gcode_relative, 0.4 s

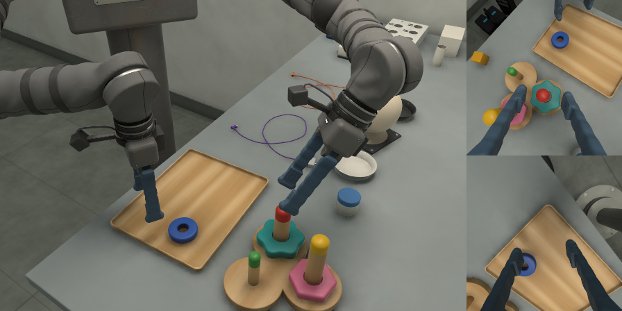R 529 -73 870, 0 0 -100, -100 -8 0, 76. L 668 157 942, -4 -50 -86, -90 39 -19, 62. Camera 1113 -101 1440, -73 25 -64, 33 94 0

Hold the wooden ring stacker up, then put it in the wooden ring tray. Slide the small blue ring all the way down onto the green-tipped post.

T1 G91 G1 X39.4 Y40.3 Z-16.8
T2 G91 G1 X1.4 Y-10.6 Z-54.0 A-0.1 B-0.3 C12.0 S62.2
